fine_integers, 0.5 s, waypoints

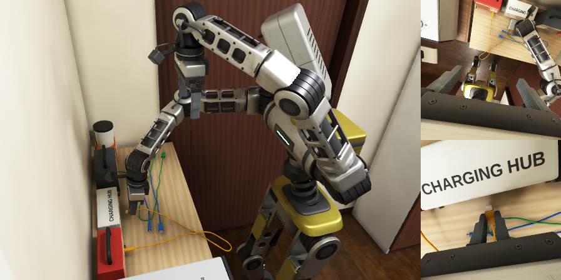R 568 -137 901, 17 0 -99, -3 -100 0, 16. L 403 -13 1369, 0 0 -100, 0 -100 0, 110. Base. Camera 598 716 1777, -27 -77 -57, -95 30 5
56791,-13702,90061,31288,-433,2690,1578,40297,-1326,136861,-31412,6,-15,11000,0,0,0

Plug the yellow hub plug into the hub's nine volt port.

57437,-13804,89865,31310,-277,2741,40,40291,-1351,136860,-31413,2,-10,11000,-5,-3,-1
